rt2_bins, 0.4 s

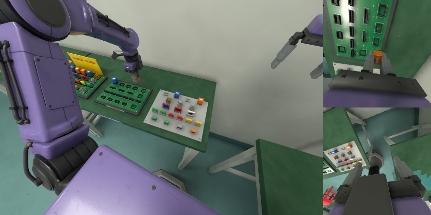R 570 -187 320, 0 0 -100, 0 -100 0, 94. L 511 398 90, 0 0 -100, 99 12 0, 21. Camera 114 33 542, 51 27 -82, 46 -89 0

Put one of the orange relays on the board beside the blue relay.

0 128 128 128 128 128 128 0 115 193 121 128 128 128 255
